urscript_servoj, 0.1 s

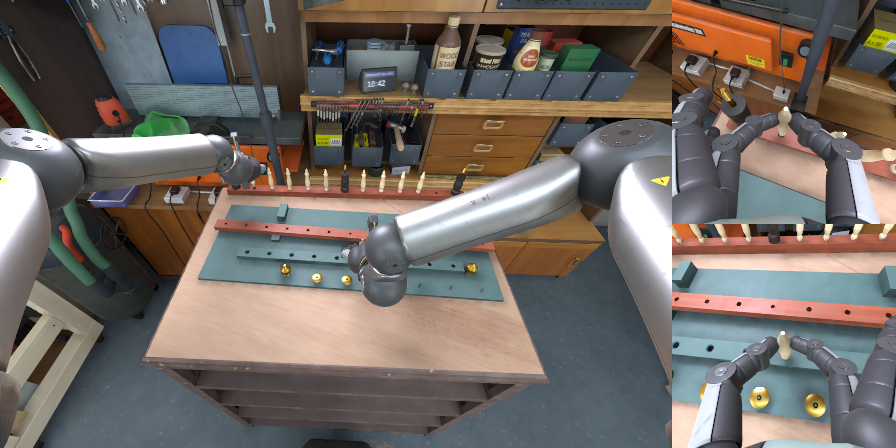R joints 95 16 -122 116 -59 -61 -92, 569 -37 84, 78 10 -62, 13 -99 0, 10, tips 0 -14 145, 23 100 132, 0 13 146, -23 102 129. L joints 93 29 -124 66 -29 -28 -129, 840 307 98, 76 19 -62, 25 -97 0, 7, tips 0 13 145, 23 -78 145, 0 -12 146, -23 -79 144. Torso joints 882. Base. Head 3 48. Camera 136 5 647, 67 3 -74, 5 -100 0
servoj([1.6581, 0.2766, -2.1297, 2.0266, -1.0249, -1.0588, -1.5992]) # right
rq_move(235) # right
set_thumb([0.000, -0.014, 0.145]) # right
set_index([0.023, 0.100, 0.132]) # right
set_middle([0.000, 0.013, 0.146]) # right
set_ring([-0.023, 0.102, 0.129]) # right
servoj([1.6198, 0.5096, -2.1638, 1.1575, -0.5135, -0.4823, -2.2512]) # left
rq_move(240) # left
set_thumb([0.000, 0.013, 0.145]) # left
set_index([0.023, -0.078, 0.145]) # left
set_middle([0.000, -0.012, 0.146]) # left
set_ring([-0.023, -0.079, 0.144]) # left
set_torso([0.882])
set_base([0.000, 0.000, 0.0000])
set_head([0.0502, 0.8320])

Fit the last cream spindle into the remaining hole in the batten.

rq_move(255) # right
set_thumb([0.000, -0.001, 0.139]) # right
set_index([0.023, 0.095, 0.136]) # right
set_middle([0.000, -0.007, 0.136]) # right
set_ring([-0.023, 0.096, 0.134]) # right
rq_move(255) # left
set_thumb([0.000, 0.002, 0.139]) # left
set_index([0.023, -0.079, 0.145]) # left
set_middle([0.000, 0.008, 0.137]) # left
set_base([0.000, 0.000, 0.0001])
